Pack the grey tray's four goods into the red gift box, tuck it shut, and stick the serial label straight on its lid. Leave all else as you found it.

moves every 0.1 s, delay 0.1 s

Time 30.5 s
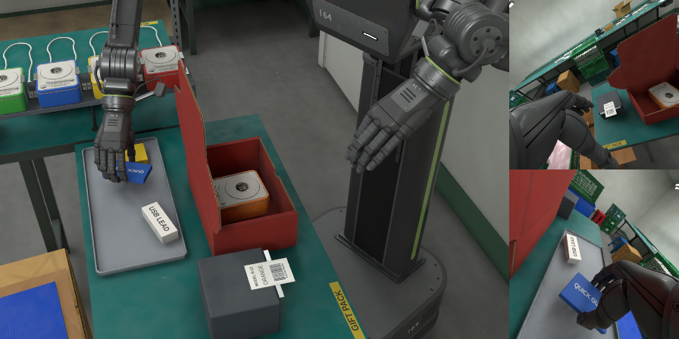C541 R437703486505600495484496401045t512508604i517566605m503566605r489565602l477561592e444630579 L545645429490598515585500553080t513510603i518411604m503410605r489410602l476412586e641625441

R501443514502504493500e501474520
R502437519503506491500e502471525
R505434523504507489500
R509433526505508489500
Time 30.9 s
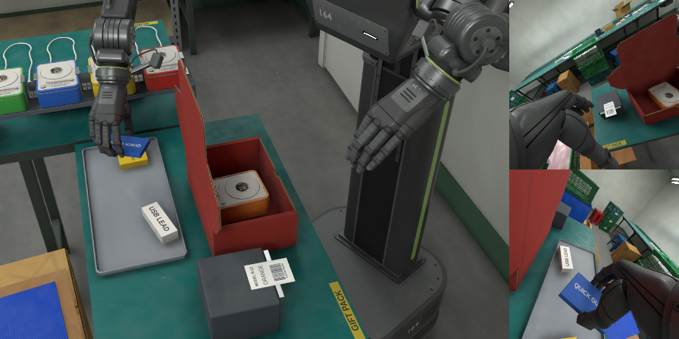C541 R437685490512599497479500402045t512508604i517566605m503566605r489565602l477561592e445620587 L545645429490598515585500553080t513510603i518411604m503410605r489410602l476412586e641625441

R516435527506509490500
R524438528506510491500
R535444527508512493500e508474522
R545451525509513496500t499515498
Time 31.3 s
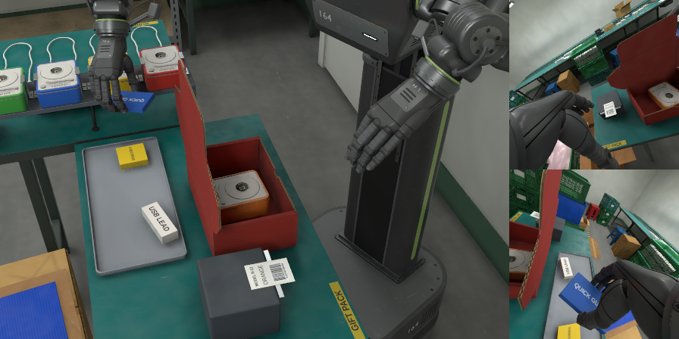C541 R441667497521598500471507405045t512508604i517566605m503566605r489565602l477561592e446615594 L545645429490598515585500553080t513510603i518411604m503410605r489410602l476412586e641626441

R555462521511514499500
R563474516513515502500
R568487508514517504500
R570500498514518506500e503462453
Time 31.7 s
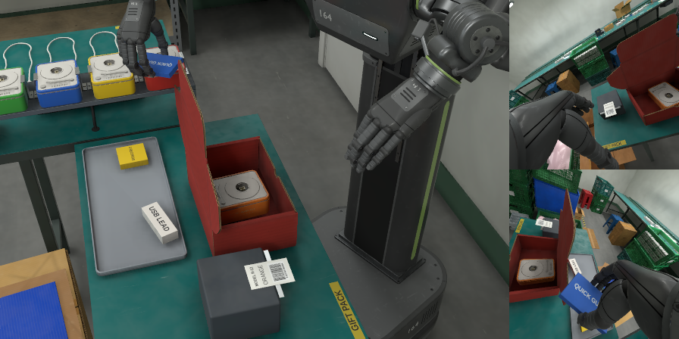C541 R460653505524597508455518412045t511508604i517566605m503566605r489565602l477561592e449605595 L545645429490598515585500553080t513510603i518411604m503410605r489410602l476412586e641625441

R568511487512518507500e509454434
R563520477509518508500e516453418
R554526467505517509500e526456410
R545530458500517509500e530470407
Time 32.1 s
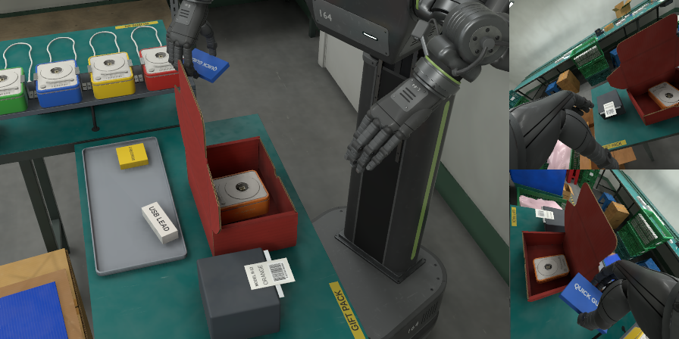C541 R478655501519597516440525424045t511508604i517566605m503566605r489565602l477561592e450594580 L545645429491598515585500553080t513510603i518411604m503410605r489410602l476412586e641625441

R534533451496515510500e532487411
R526535447492514510500e530503418
R519537445489512509500e528516426
R513540446487511509500
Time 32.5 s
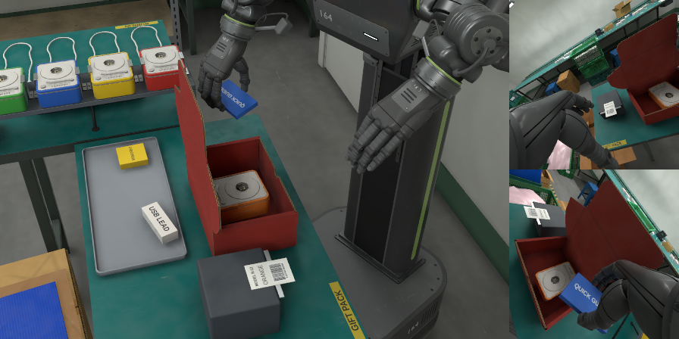C541 R491667484510599511424515437045t511508604i517566605m503566605r489565602l477561592e462588545 L545645428490598515585500553080t513510603i518411604m503410605r489410602l476412586e641625441

R509545450487509508500
R505551458488507507500
R503554469490505505500
R501553482493503503500
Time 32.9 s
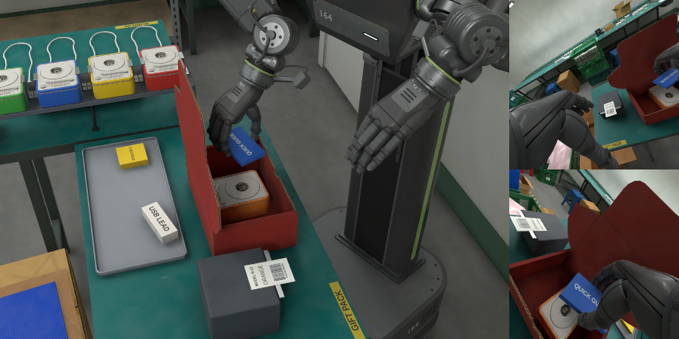C541 R493679470503600500418502443045t511508604i517566605m503566605r489565602l477561592e467596531 L545645428490598515585500553080t513510603i518411604m503410605r489410602l476412586e641625441

R500548492
R499541498
R499531500
R500522501
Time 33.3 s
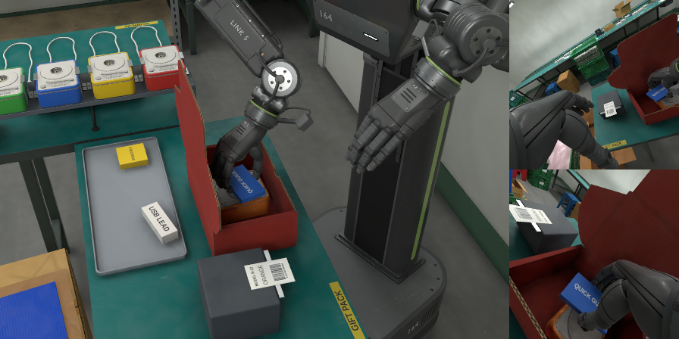C541 R494695464500600495416497445045t511508604i517566605m503566605r489565602l477561592e469608524 L545645429490598515585500553080t513510603i518411604m503410605r489410602l476412586e641625441

R500513501t501515499i500492499m500495500
R500507502
hold
hold
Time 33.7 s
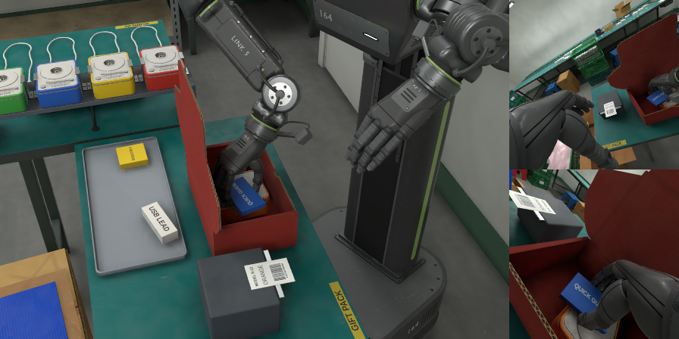C541 R494701464500600494416497445045t511508604i517566605m503566605r489565602l477561592e470613523 L545645428490598515585500553080t513510603i518411604m503410605r489410602l476412586e641625441

Rt501512499i500494499m500496499
R500499501t500504500i500498500m500499500r500499500
R500497501t500499500i500501500m500501500r500501500l500501500
R500494501t499498500i500501500m500501500r500502500l500502500
R500483502t500498500i500502500m500502500r500503500l500503500
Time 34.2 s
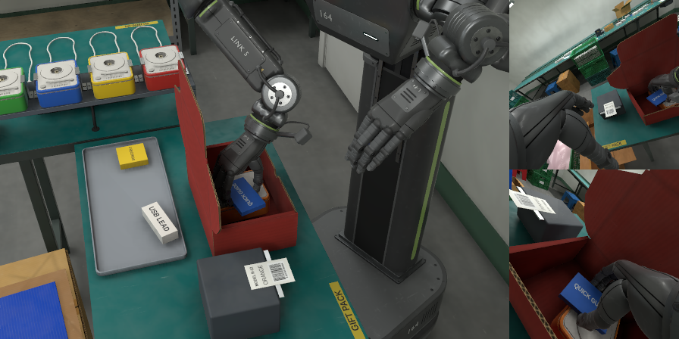C541 R494701464500600494416497445048t512506604i518567605m503566605r489566602l477562592e469613523 L545645428490598515585500553080t513510603i518411604m503410605r489410602l476412586e641625441

R500470503500501501500t500498500i500502500m500503500r500503500l500503500
R500455508500503500500t500495500i500506500m500507500r500507500l500507500e497469512
R502445516502505499500t500491500i500511500m500512500r500512500l500515498e502454515
R502440526503509497500t501487500i500516500m500516500r500516500l500517497e505442521
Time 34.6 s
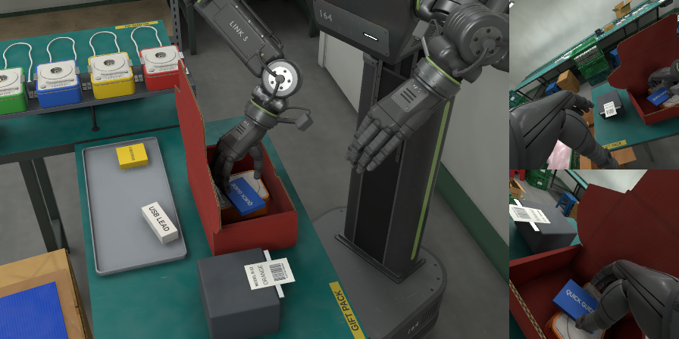C541 R493692465500600494415497447056t512503604i518571605m503571606r489571602l477567592e469608525 L545645428490598515585500553080t513510603i518411604m503410605r489410602l476412586e641625441

R502439535504512497500t501485497i500513499m500518499r500517499l500518493e511434526
R501441543505515496500t501484494i500517494m500517496r500517496l500515492e514433532
R498445549505516495500m501512496r500513496e512437539
R494448553505517493500t500494497l500507495e505447548
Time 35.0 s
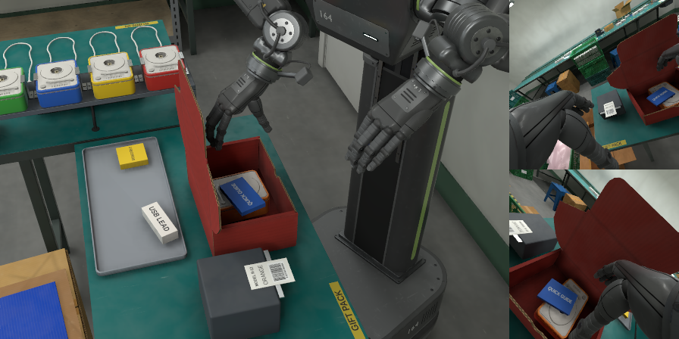C541 R494673476503600497409502458081t513485601i518590603m503592604r489592601l477587586e471589532 L545645428490598515585500553080t513510603i518411604m503410605r489410602l476412586e641625441

R489451554504517492500t500498499e504451556
R479456551502516491500t501499500m500501499e499460565
R469462546500513490500t501500500e489474571
R456471536496509489500e476494574
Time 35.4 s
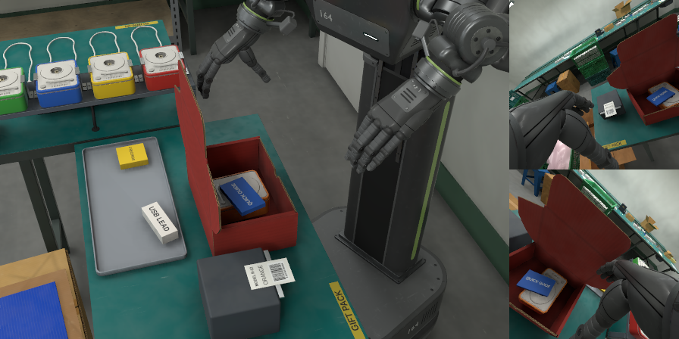C541 R490658492511599499404510474081t513481599i518596600m504596601r489597599l477590584e472572549 L545645429490598515585500553080t513510603i518411604m503410605r489410602l476412586e641625441

R445480526494504489500t499501500
R435492516493501490500
R430501508493498491500e464538553
R429511503496498493500e466544538
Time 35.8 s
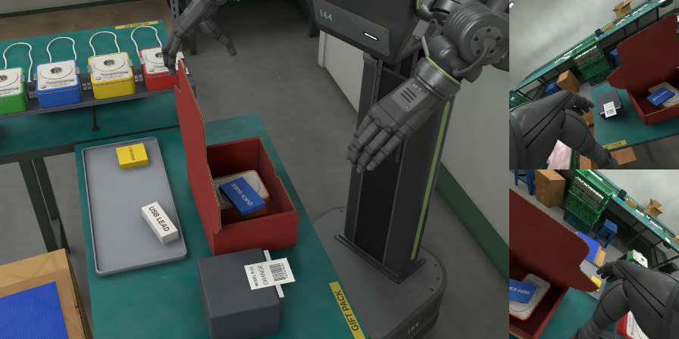C541 R473652499523597492405521478081t513482600i518596600m504597601r489597599l477590584e464573572 L545645429490598515585500553080t513510603i518411604m503410605r489410602l476412586e641625441

R430519502499498496500e469547525
R434529503503500499500e474544511
R438537505505501502500
R447546508506503506500e484534493
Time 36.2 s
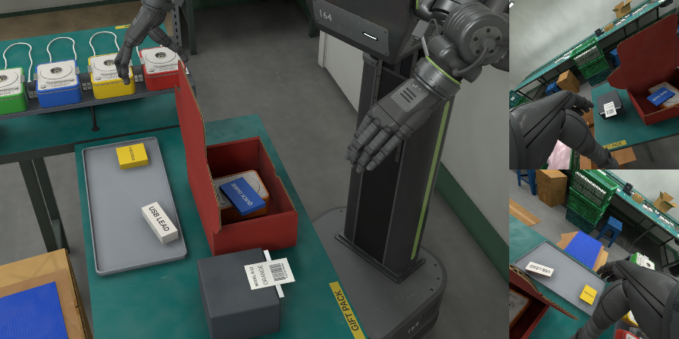C541 R450659500528596493406526477081t513482600i518596600m504597601r489597599l477590584e452590582 L545645429490598515585500553080t513510603i518411604m503410605r489410602l476412586e641625441

R456554510506503510500e485535491
R467561511504503514500e485540491
R476565512501503517500e486543490
R484567511499503517500
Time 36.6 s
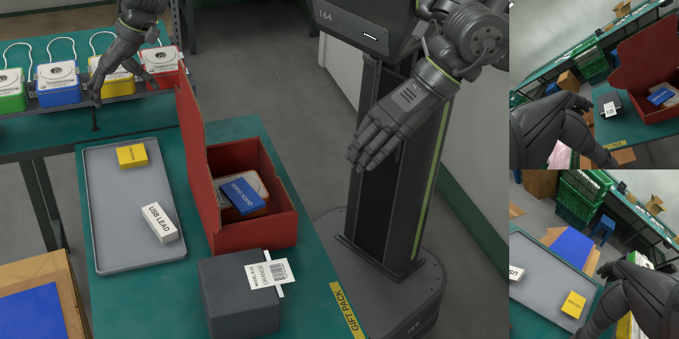C541 R437677503516599498403516481081t513482600i518596600m504597601r489597598l477590584e448601580 L545645429490598515585500553080t513510603i518411604m503410605r489410602l476412586e641625441

R490566510498502516500
R495562508498502513500
R498555506498501510500
R500545504498501507500
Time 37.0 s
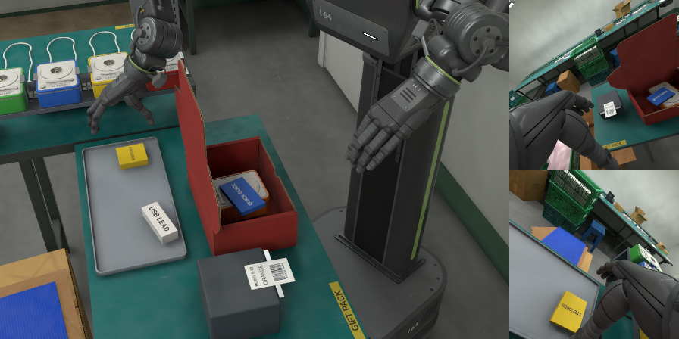C541 R433695506503600496401502483081t513482600i518596600m504597601r489597598l477590584e445611577 L545645429490598515585500553080t513510603i518411604m503410605r489410602l476412586e641625441

R500536503e498530493
R501523502
R501512501499500501500
hold
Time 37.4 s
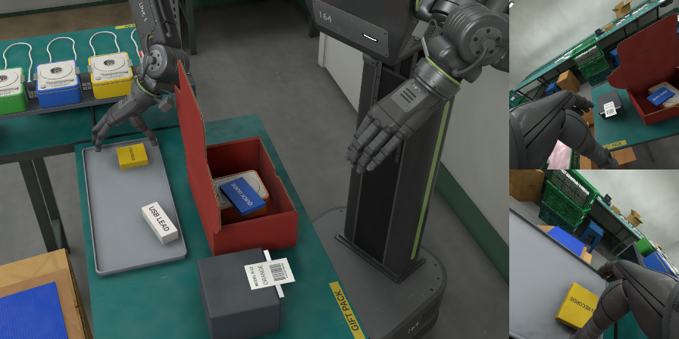C541 R433706507498600495401497483081t513482600i518596600m504597601r489597598l477590584e444620575 L545645429490598515585500553080t513510603i518411604m503410605r489410602l476412586e641626441

hold
hold
R499507501t500503502i500499501m500498502r500496502l499496503
R498514501t500509504i500494504m500492504r500490504l499492505e499513498
R498517501t500512505i500490505m500488504r500487503l499489506e500518500
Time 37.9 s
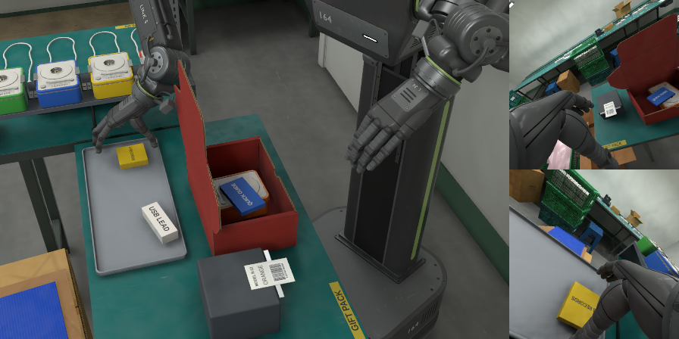C541 R433708507497600495401497483081t513483600i518596600m504596602r489596599l477588585e444622574 L545645429490598515585500553080t513510603i518411604m503410605r489410602l476412586e640626441

R500515501t500512503i500488504m500488502r500488502l500491504e500518501
R500510501t500510502i500488503m500489501r500490500l501490503
Ri500492501m500488500r500488500l501490502
Rt500504500i500490500m500487500r500488500l500492501
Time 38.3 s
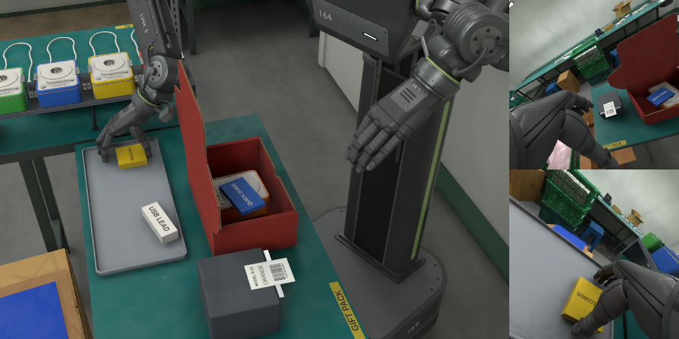C541 R432712506498600495401497483076t512495604i518583605m504583605r489582602l477577591e444626575 L545645429490598515585500553080t513510603i518411604m503410605r489410602l476412586e641625441

Ri500489499m500488500r500487500l500494500
Rt500506501i500489500m500489501r500495500
Rt500511500i500494500m500495500r500495500
Rt500515500i500495500m500495500
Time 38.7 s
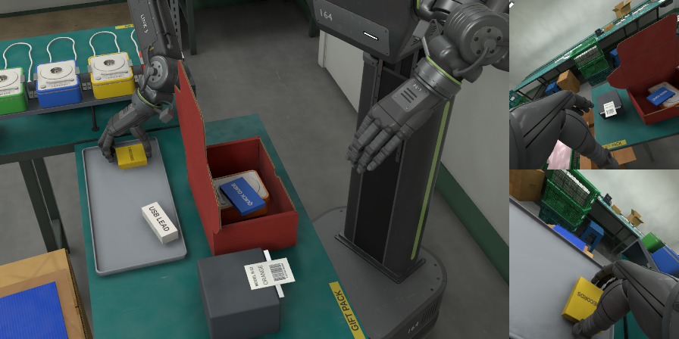C541 R432712506497600495401496483062t512496604i518569605m504571605r489569602l477568591e444626575 L545645429490598515585500553080t513510603i518411604m503410605r489410602l476412586e641625441

Rt500505501i500499500m500498500r501500500
Rt501505501i500498500r501499500l500498500
Rt500510501i500495500m500499500
Rt501514501i500493500m500498500r500498500
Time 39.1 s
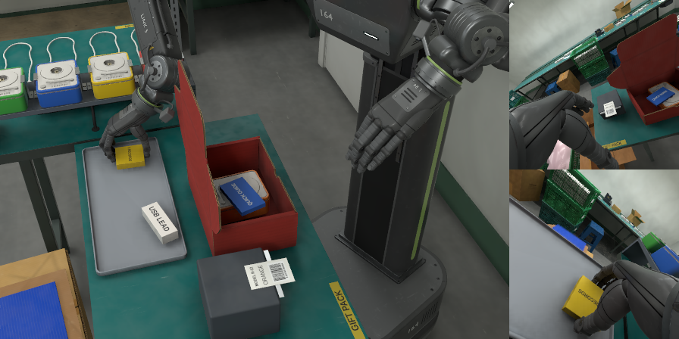C541 R433712506498600495401497483056t512500604i518568605m504569605r490569602l477567591e444626575 L545645429490598515585500553080t513510603i518411604m503410605r489410602l476412586e641625441

hold
Rt501516500i500493499m500497499l500498500
Rm500497500r500498500
hold
Rt501516500m500497500l500499500
R500501502t501517500i500493499r500498500l500499500
R500498502
R500493502
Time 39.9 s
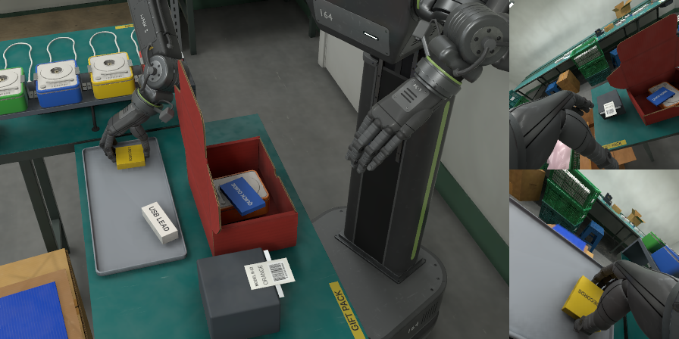C541 R433712506498600495401497483054t512500604i518566605m504567605r489568602l477564591e444626575 L545645429490598515585500553080t513510603i518411604m503410605r489410602l476412586e641625441

R500487501
R500481501
R500479501
R500484501
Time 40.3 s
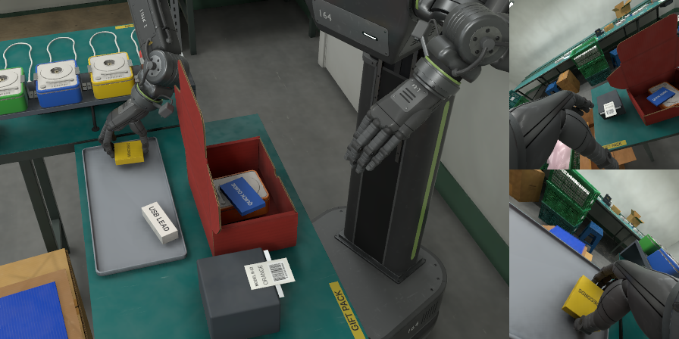C541 R432707507497600495401497483053t513501604i518566605m504568605r489568602l477563591e444624577 L545645429490598515585500553080t513510603i518411604m503410605r489410602l476412586e641625441

hold
hold
hold
hold
R502488501500500499500
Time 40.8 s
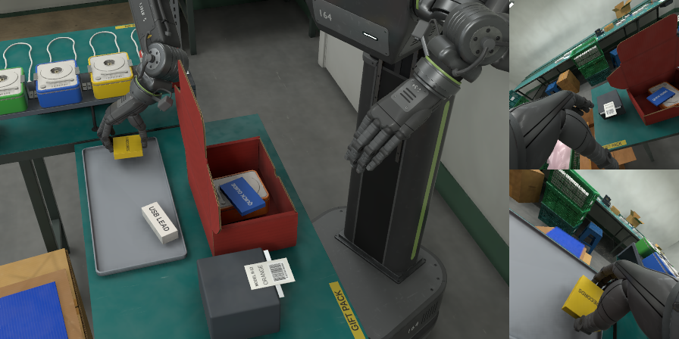C541 R432705506498600495401497483053t513501604i518566605m504568605r489568602l477563591e444623577 L545645429490598515585500553080t513510603i518411604m503410605r489410602l476412586e641625441

R503476500500499498500
R506459497500499496500e501477509
R509447495500498494500e502471511
R514438492499497490500e504467510
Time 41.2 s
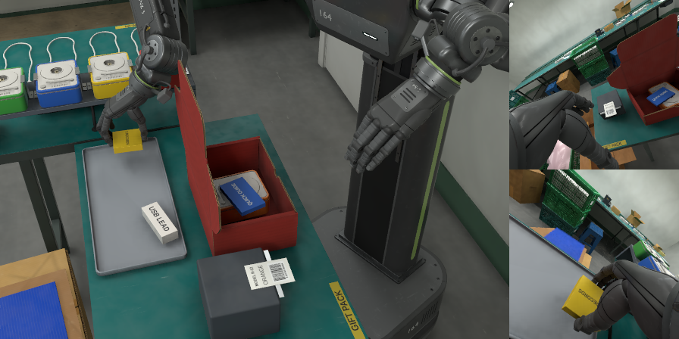C541 R433697506500600495401499483053t513501604i518566605m504568605r489568602l477563591e444618580 L545645429490598515585500553080t513510603i518411604m503410605r489410602l476412586e641625441

R518434491499497488500
R522432491499496485500
R527433493499495484500e509462508
R533435496499495484500e510462508
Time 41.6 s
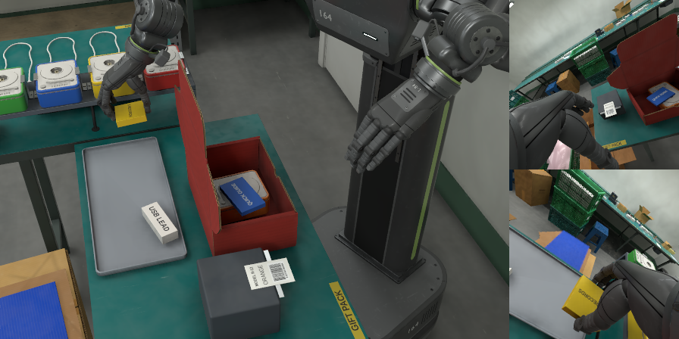C541 R438680503511599494402509480053t513501604i518566605m504568605r489568602l477563591e446610583 L545645429490598515585500553080t513510603i518411604m503410605r489410602l476412586e641625441

R539439499499494484500e513458507
R547447503500494486500e513463506
R555456505501494489500e515461502
R563470505502496496500e517461490
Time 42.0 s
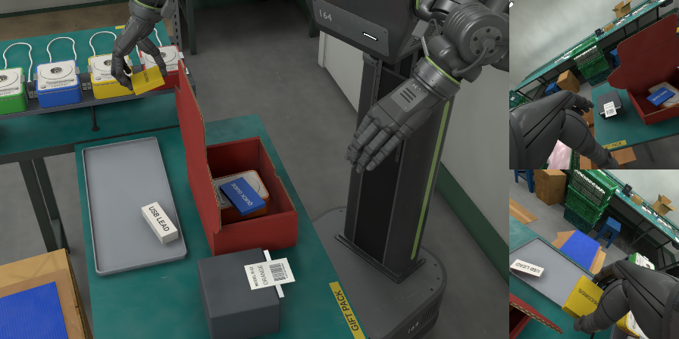C541 R450660502527596494407525474053t513501604i518566605m504568605r489568602l477563591e449598586 L545645429490598515585500553080t513510603i518411604m503410605r489410602l476412586e641625441

R569483501503498502500e522454474
R571497492504499509500e528452451
R569509482504499514500e539449429
R560521470503497516500e543461414
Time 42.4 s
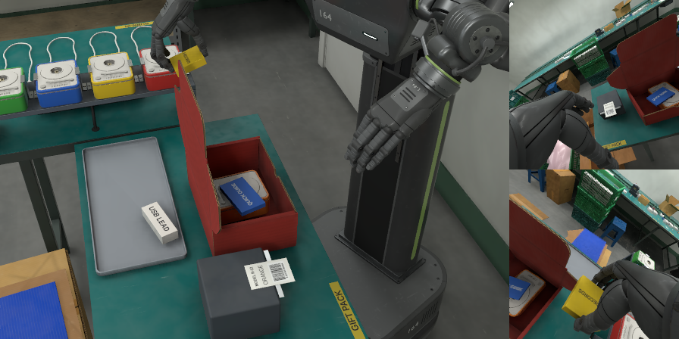C541 R470653502528596497408526472053t513501604i518566605m504568605r489568602l477563591e455584580 L545645429491598515585500553080t513510603i518411604m503410605r489410602l476412586e641625441

R550528460501495516500e543478410
R537534452498492514500e537499415
R526538447496490512500e526519423
R517542446495489509500e518531433
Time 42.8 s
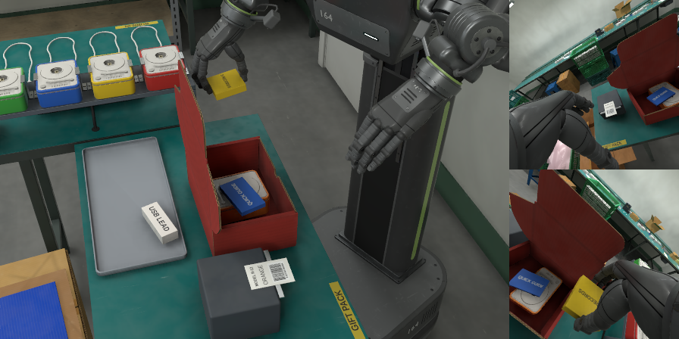C541 R487660491511599500406510468053t513501604i518566605m504568605r489568602l477563591e468575552 L545645428490598515585500553080t513510603i518411604m503410605r489410602l476412586e641625441

R511547448495489507500
R507552454495490505500
R504556463495491504500e504550458
R502556475t499515500m500496499e494557470
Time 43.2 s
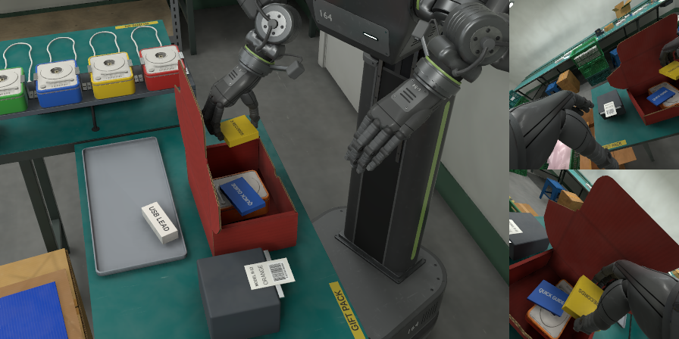C541 R491677472501600497410500456053t513501604i518566605m504568605r489568602l477563591e474589529 L545645428491598515585500553080t513510603i518411604m503410605r489410602l476412586e641625441

R501553487497496502500e486561481
R499546495
R499538500
R499528501
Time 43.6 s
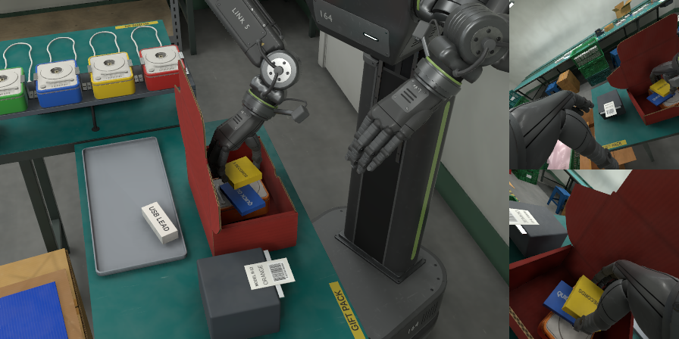C541 R492691467500600495412497452053t512501604i518566605m504568605r489568602l477563591e471602524 L545645428490598515585500553080t513510603i518411604m503410605r489410602l476412586e641625441

R500519502
R500510501
R499505502500500500500
hold
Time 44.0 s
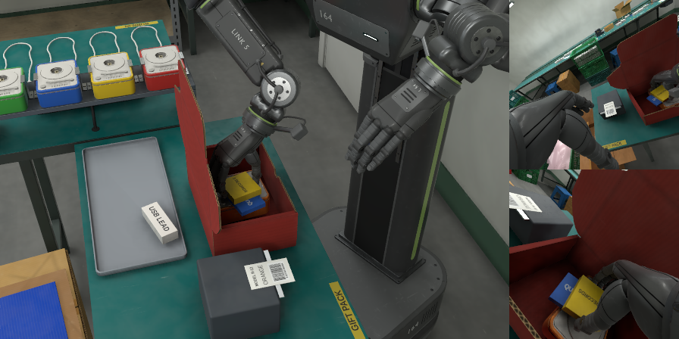C541 R492699467499600494412496452053t512501604i518566605m504567605r489568602l477563591e471609523 L545645428490598515585500553080t513510603i518411604m503410605r489410602l476412586e641625441

R499501502
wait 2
R500500501t500508501i500496500m500498500r500499500
Rt501500500i500500501m500500501r500500501
R500498501t500499500i500501500m500501500r500501500l500501500
R500494502t500499500i500502500m500502500r500502500l500502500
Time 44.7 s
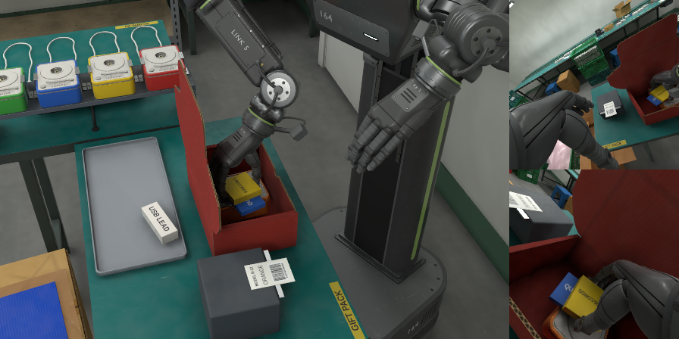C541 R491699467499600494412497452055t513500604i518567606m504568605r489569603l477563591e470609523 L545645429490598515585500553080t513510603i518411604m503410605r489410602l476412586e641625441

R500482502t500498500i500502499m500502499r500503499l500503500
R501468502t500498500i500503500m500503500r500503500l500504500
R504451502500498501500t500493500i500512500m500512500r500512500l500512500e501466512
R509440503501495502500t500489498i500516500m500517500r500514500l500517497e504457515
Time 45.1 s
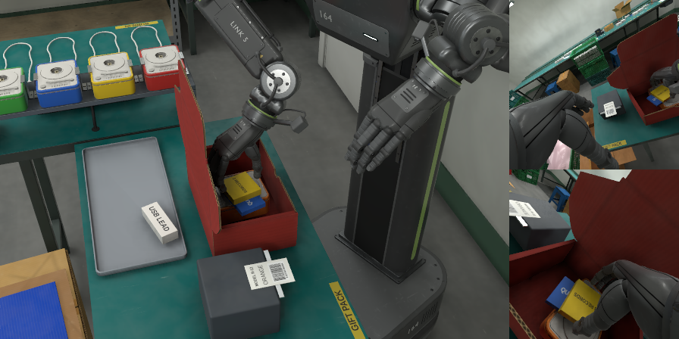C541 R492693467499600494412497452061t513497604i518570605m504571605r489572602l477567591e470606524 L545645428490598515585500553080t513510603i518411604m503410605r489410602l476412586e641625441

R516432504501490504500t500485494i500519497m500520498r500517498l500521492e510450516
R520428504502486505500t501484492i500519494m500517496r500515496l500519488e518442519
R522427504502482506500t499484490i500517492m500515493r500519492l499518487e520442522
R521426503503479506500t499486489i500517489m500513492r500517490l498516486e517447528
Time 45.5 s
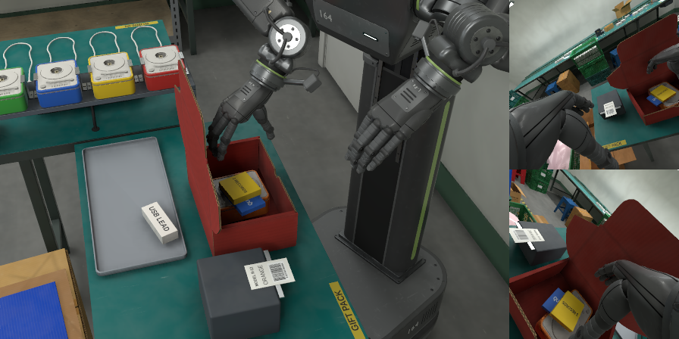C541 R496672467496600495418494443081t513480599i518593602m504593603r489592600l477590584e472591529 L545645429490598515585500553080t513510603i518411604m503410605r489410602l476412586e641625441

R515427501504477506500t500492494m500511493e508458533
R504427498505476504500t500497497m500509495r500507495e498469537
R487431493505475501500t501501501m500505497e485482540
R471436489505475498500t499501501r500502499
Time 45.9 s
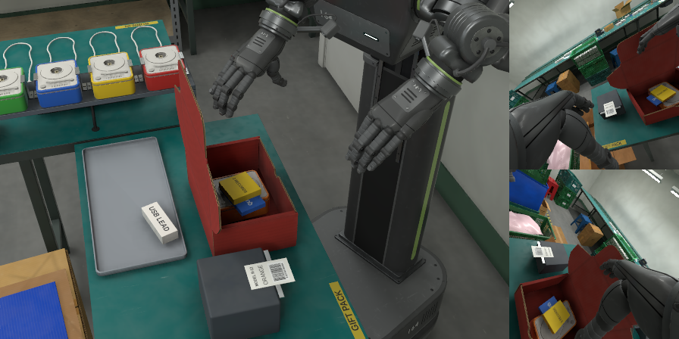C541 R500649467491600498435492425081t513470591i518607593m503606595r489607591l475603573e476576539 L545645429490598515585500553080t513510603i518411604m503410605r489410602l476412586e641625441

R454448485505475496500t500501500e465514533
R442460483505476494500
R433479483505476493500
R428496484504476493500
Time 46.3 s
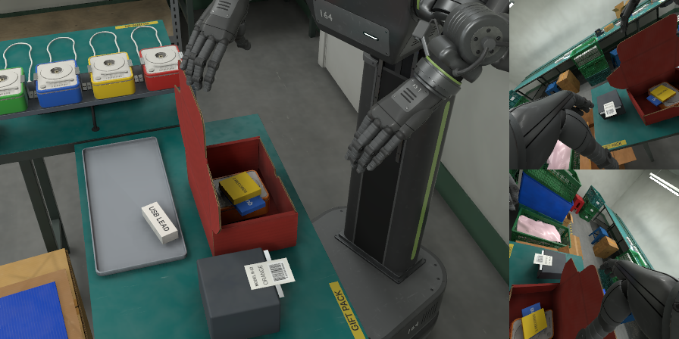C541 R484632461497600503460501408081t513471591i518607592m503608594r489608591l475603573e464580551 L545645429490598515585500553080t513510603i518411604m503410605r489410602l476412586e641625441

R429515487502475494500
R433530489500474494500
R440543492499474495500
R448554494498474495500e481555495
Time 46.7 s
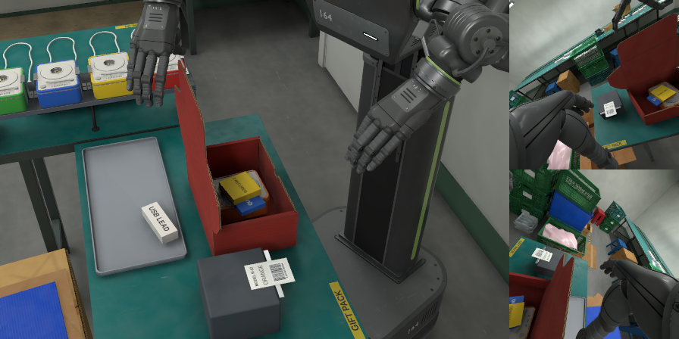C541 R462639457503600505487506401081t513471591i518607592m503608594r489608591l475603573e454596553 L545645429490598515585500553080t513510603i518411604m503410605r489410602l476412586e641625441

R458562496498475496500
R469568498497475497500
R481571500496475498500
R491574502496475499500
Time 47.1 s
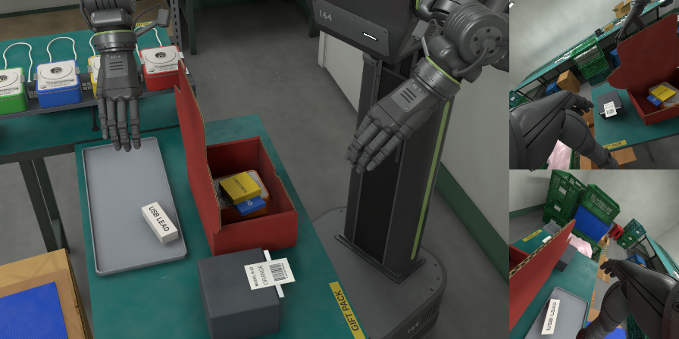C541 R452657456506600505511504401081t513471591i518607592m503608594r489608591l475603573e451609551 L545645428490598515585500553080t513510603i518411604m503410605r489410602l476412586e641625441

R500575503496476500500e501552490
R507575503496477500500e505549490
R513573503496480500500e507545489
R515571504497482501500
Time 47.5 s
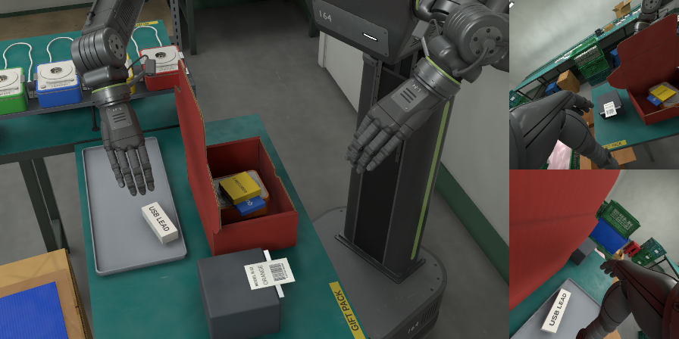C541 R451680456507600503537500407081t513471591i518607592m503608594r489608591l475603573e450627549 L545645429490598515585500553080t513510603i518411604m503410605r489410602l476412586e641626441

R515565504497486501500
R512558503498490501500
R508547503499494501500
R506537502499496500500
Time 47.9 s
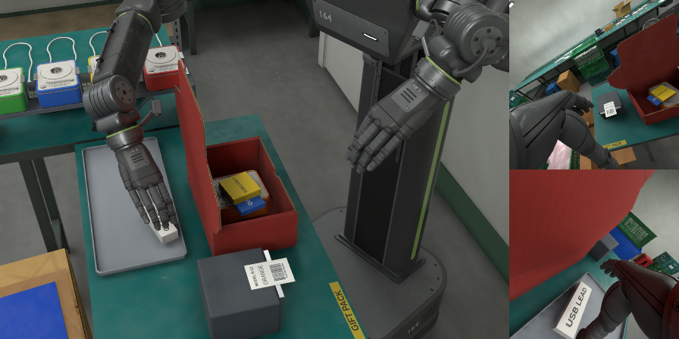C541 R456703457506600501551498414081t513471591i518607592m503608594r489608591l475603573e454642546 L545645429490598515585500553080t513510603i518411604m503410605r489410602l476412586e641626441

R503523502
hold
hold
hold
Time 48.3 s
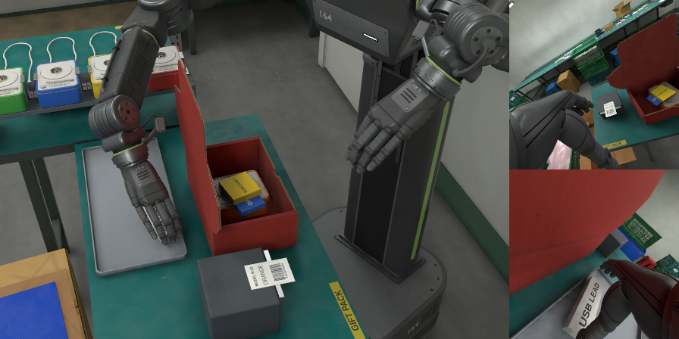C541 R457709457506600501553497415081t513471591i518607592m503608594r489608591l475603573e456646545 L545645428490598515585500553080t513510603i518411604m503410605r489410602l476412586e641626441

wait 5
R499499502
hold
hold
hold
R500503502t500502502i500498502m500497502r500497502l501497503
R500508502t500507506i500492506m500491506r500491506l501492508
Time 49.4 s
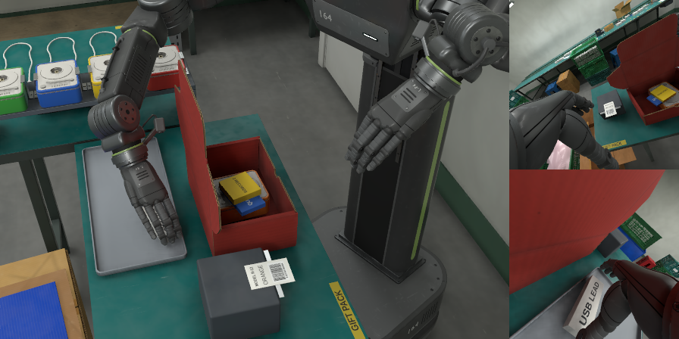C541 R456709457506600501553497415081t513471591i518607592m503608594r489608591l475603573e456646545 L545645429490598515585500553080t513510603i518411604m503410605r489410602l476412586e641626441

R500510502t500511508i500488508m500487508r500487509l501489510
R500508502t500510507i500488508m500488508r500488508l500489509
R500505502t500507504i500488507m500488506r500488506l500490507
Rt500505502i500489505m500489504r500488504
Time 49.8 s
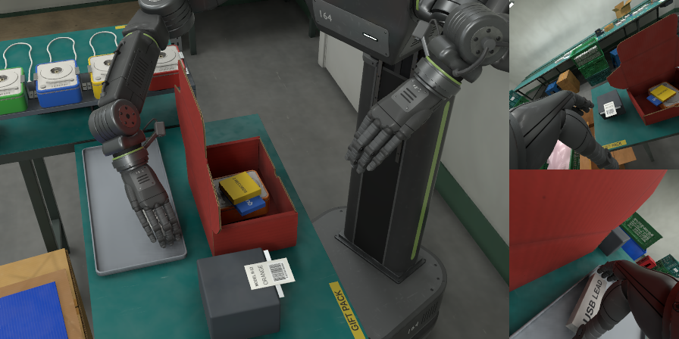C541 R456711457506600501553497415081t513480598i518597600m503596601r489597599l476592583e456648544 L545645428490598515585500553080t513510603i518411604m503410605r489410602l476412586e641626441

Rt500505502i500488503m500488502r500489502l501496502
Rt500501500i499500500m500502499r500497501l500499500
Rt500500499i499501500m500504499
Rt500501500
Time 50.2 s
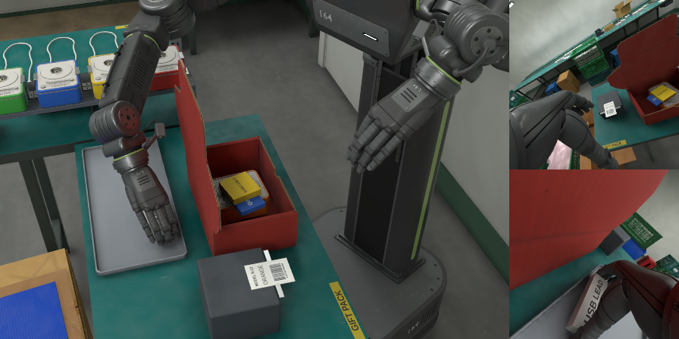C541 R456712457506600500553497415081t513484600i518587604m504586605r489584602l477585587e456648544 L545645429490598515585500553080t513510603i518411604m503410605r489410602l476412586e641626441

Rt500505502i500491504m500495502r500498500l500499501
Rt500509503i500490503m500493502r500495500l501496502
Rt500510503i500490503
Rt500510503i500490503
